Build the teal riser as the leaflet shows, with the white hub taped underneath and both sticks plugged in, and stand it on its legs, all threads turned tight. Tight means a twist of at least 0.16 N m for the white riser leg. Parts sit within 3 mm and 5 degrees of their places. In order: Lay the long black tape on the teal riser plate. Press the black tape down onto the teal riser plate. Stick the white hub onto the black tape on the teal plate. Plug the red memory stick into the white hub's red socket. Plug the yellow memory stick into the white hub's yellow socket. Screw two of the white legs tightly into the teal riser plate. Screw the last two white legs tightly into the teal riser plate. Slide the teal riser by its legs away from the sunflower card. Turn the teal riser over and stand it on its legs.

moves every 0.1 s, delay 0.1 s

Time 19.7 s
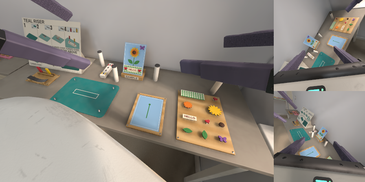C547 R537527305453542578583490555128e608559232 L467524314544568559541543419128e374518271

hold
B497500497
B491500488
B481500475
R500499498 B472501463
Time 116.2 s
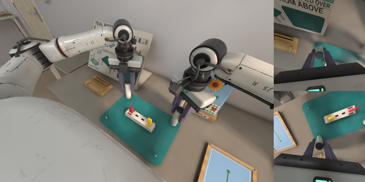C547 R542598310500600500448500585036e592537254 L489599348500600500600500491036e417546331

R500500500500447500500 L500500500500447500500
R500500500499447500500 L500500500500447500500
R500500500499447500500 L500500500500448500500
R500500500500447500500 L500500500500448500500e499499500
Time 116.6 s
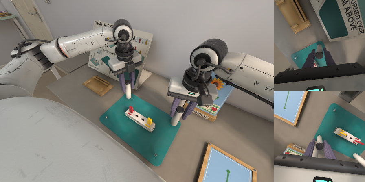C547 R542598310500600500401500510036e592536254 L489599348500600500568500574036e418547331

R500500500500451500500 L500500500500451500500
R500499500500470500500 L500500500500469500500
R499500500500490500500 L500500500499489500500
L500500500
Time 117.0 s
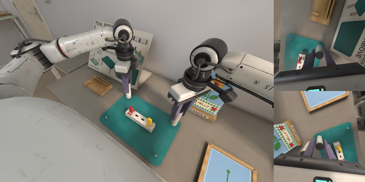C547 R542598310500600500410500456036e592536254 L489599348500600501518499598036e418546331

R500500500500500500488 L500500500500501500488
hold
L500500500500500500500
hold
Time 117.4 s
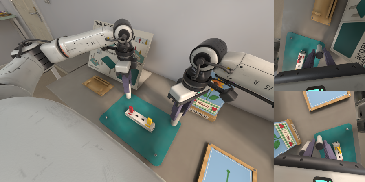C547 R542598310500600500411500454032e592536254 L489599348500600500517500599036e418546331

R500500500500500500495 L500500500500500500495
hold
hold
R500500500500522500500 L500500500500521500500
R500500500500543500500e500504500 L500500500500543500500
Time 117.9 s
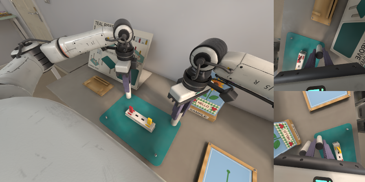C547 R542598309500600500406500467027e592536254 L489599348500600500530500596027e418546331

R500500500500549500500 L500500500500550500500e499497500
R500500500500550500500e500502500 L500500500500550500500
R501500500500551500500 L500500500500550500500
R501500500500550500500 L500500500500550500500
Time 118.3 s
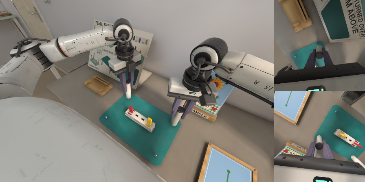C547 R542598310500600500409500542027e592536254 L489598348500600500588500548027e418546332

R501500500500550500500 L500500500500550500500
R500500500500550500500 L500500500500550500500
R501500500500550499500 L500500500500550500500e500496500
R501500500500551499500e499505500 L500500500500550500500
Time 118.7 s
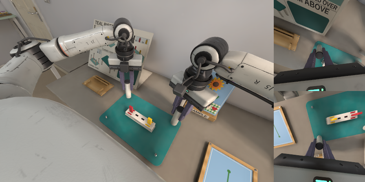C547 R542598310500600500463500593027e592537254 L489599348500600500597500474027e418545331

R501500500500551500500 L500500500500550500500
R501500500500550500500 L500500500500550500500
R500500500500550500500 L500500500500550500500
R500500500500550500500 L500500500500550500500
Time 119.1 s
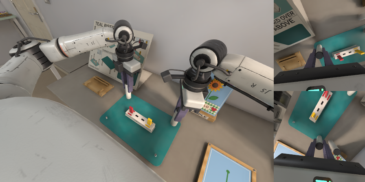C547 R542599310500600500539500592027e592540254 L489600348500600500551500414027e417545331

R500500500500550500500 L500500500500550500500
R501500500500550500500 L500501500500550500500
R501500500500550500500 L500501500500550500500
R500500500500550500500 L500501500500550500500
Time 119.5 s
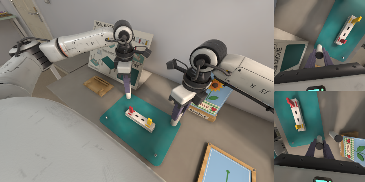C547 R542599310500600500592500539027e591540254 L489600348500600500477500403027e417545331

R500500500500551500500 L500501500500550500500
R500500500500551500500 L500501500500550500500
R500500500500550500500 L500501500500550500500
R500500500500550500500 L500501500500550500500
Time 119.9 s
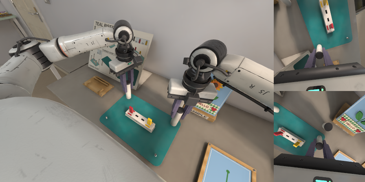C547 R542599310500600500593500464027e591542254 L489600348500600500416500446027e417545331

R500500500500550500500 L500501500500550500500
R500500500500550500500 L500501500500550500500
R500500500500550500500 L500501500500550500500
R500500500500547500500 L500501500500547500500
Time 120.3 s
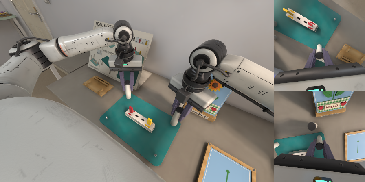C547 R542599310500600500543500410028e591543254 L489600348500600500402500518028e417545331

R500500500500530500500 L500501500500530500500
R500500500500512500500 L500500500500511500500
hold
hold
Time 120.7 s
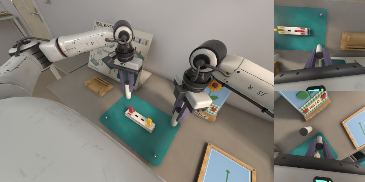C547 R542599309500600500518500402027e591543254 L489600348500600500410500543027e417545331

R500500501500512500500 L500500499500513500500
R500500501500522500500 L500500499500523500500e498497500
R500500501500517500500 L500500500500516500500
L501500501500506500500
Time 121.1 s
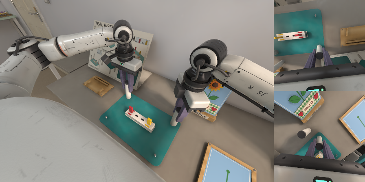C547 R542599309500600500498500400028e591543254 L489599348500600500420500560027e417544332

hold
hold
R500500501500501500523 L500500500500501500523
hold
hold
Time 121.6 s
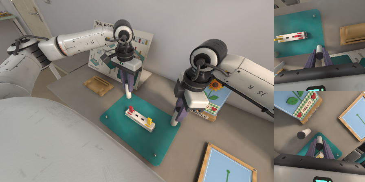C547 R542599309500600500497500400028e591543254 L489599348500600500421500561027e417544332

hold
hold
L500500500500500500500
hold
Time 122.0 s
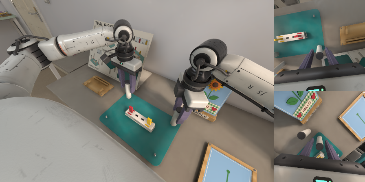C547 R542599310500600500496500400050e591543254 L489599348500600500421500561050e417544331

hold
R499484500e501485501 L500484500
R500467499e502471501 L500467500
R504456498 L502457499500497500500
R510455496500499500500e507457493 L505456498500493500500e510479506
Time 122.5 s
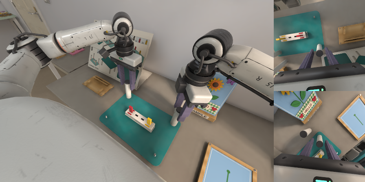C547 R542592309500600500496500400050e591537254 L489592348500600500421500561050e418542332

R527471489500498500500e520465482 L512471496500484500500e512477507
R543489481500497500500e531487472 L517488494500475500500e515485506
R550500478499497501500e535500466 L522498492500470500500e517494507
R551501479499497501500e531504467 L523500492500468500500
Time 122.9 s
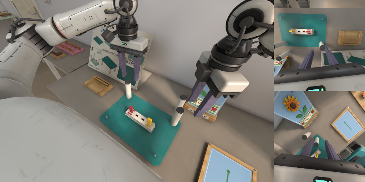C547 R556578303500600501500501400050e603525243 L495579346500600500406500535050e425533335

R550500479500496500500 L522500492500467500500
R550500478500496499500 L522500492500467500500e518489504
R550500478499497499500 L523500492500467500500
R550500479499497500500 L523499492500467499500
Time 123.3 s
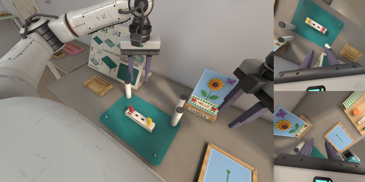C547 R578578294500600501505501400050e615526227 L505578342499600501401500486050e434529338

R550500479500497500500 L523500492500467499500
R550500479500497500500 L523500492500467499500
R550500478499497499500 L523499492500467500500
R550500478499497499500 L522499492500467500500
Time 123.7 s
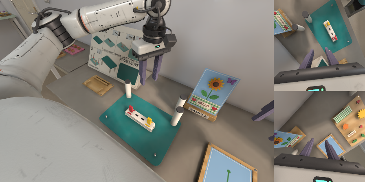C547 R598578286499600501509501400050e620528215 L514578339500600500417500445050e442529339

R549500479500497500500 L522500492500467499500
R550500479500497500500 L523500492500467499500
R550500479500497499500e504499478 L523500492500467500500
R550500479500496499500e502497481 L523500492500468500500
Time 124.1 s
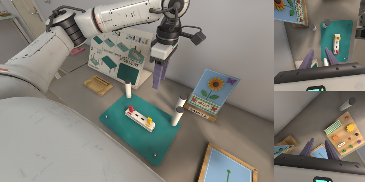C547 R620578276499600500514500401050e623529203 L525578336500600500454500411050e452527339

R550500479500496499500e501498485 L522500492500468499500e521498498
R549499479500497500500e501500489 L522500492500467499500e520495497
R549499479500497500500 L523499492500467499500
R550501478500497499500 L523501491500467500500
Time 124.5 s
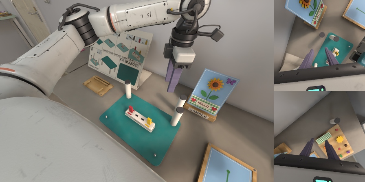C547 R645579266499600500520500402050e624529196 L536579332500600500509500400050e464526337

R550500479500497499500 L523499492500467500500
R546502481500497499500 L522499492500468500500
R530512488 L519500493500472500500
R514521495500499498500 L515502495501477499500
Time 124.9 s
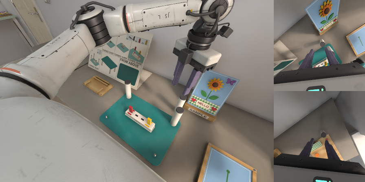C547 R666579257499600500524501403050e624529197 L546579328499600500556500417050e474524335

R504515499 L510512497501486499500
R501504500 L504520498500494500500
R500500500500500500500 L501515500
hold
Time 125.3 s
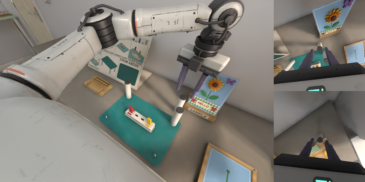C547 R668585256500600500525500403050e624530196 L549583327500600500570500428050e476526334

hold
L500500499
hold
hold
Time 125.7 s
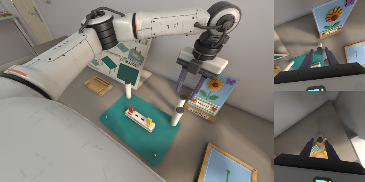C547 R668585256500600500525500403050e624530196 L550585327500600500570500428050e476527334

R501510500 L500510499
R502520499 L500521498
R503525498 L500525499
R501524499 L500524500
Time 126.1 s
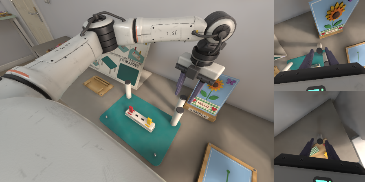C547 R669590256500600500525500403050e624532196 L550591326500600500570500428050e476529334

R500521500 L500522500
R500518500 L500518500
R500511500 L500510500
hold
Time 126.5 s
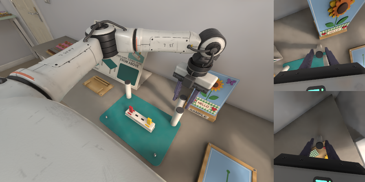C547 R669599255500600500525500403050e624536195 L550599326500600500570500428050e475534335

L500500500
R500500500500500500474 L500500500500500500474
hold
hold
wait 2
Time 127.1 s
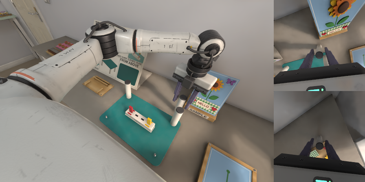C547 R669600255500600500525500403050e624536195 L550600326500600500570500428038e475535335

L500500500500500500495
R500500500500500500495
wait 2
R500488500 L500487500
R500475500 L499473500
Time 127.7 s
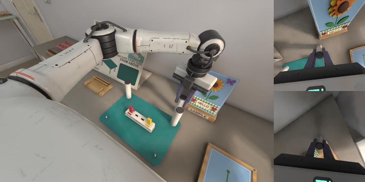C547 R669600255500600500525500403027e624536195 L550600326500600500570500428027e475535335

R500465500 L493464502
R499463500 L485462506
R499468500 L477465510
R500476500 L472470511
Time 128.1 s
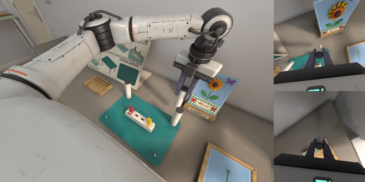C547 R669584256500600501525501403027e624530196 L545583328500600500570500428027e470526336

R500487500 L475477510
R500496500 L481483508
L490491504
L497498501500500500500
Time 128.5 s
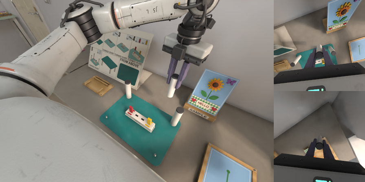C547 R669579255500600500525500403027e624529197 L535574332500600500570500428027e462523337

L500500500
hold
B499500500
B492500500
B479500500
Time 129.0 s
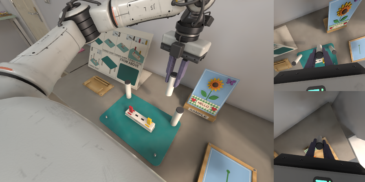C547 R669580255500600500525500403027e624529197 L535574332500600500570500428027e462523337

B465500499
B453500499
B446500499
B443500499
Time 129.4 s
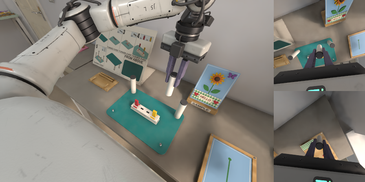C547 R669580255500600500525500403027e624529197 L535574332500600500570500428027e462523337

B444500499
B449500500
B459500500
B472500500
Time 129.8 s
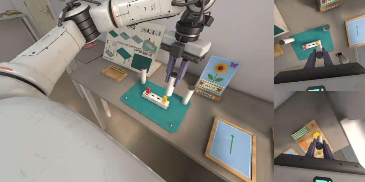C546 R669579255500600501525500403027e623529196 L535574332500600500570500428027e461523336

B486500500
hold
hold
hold
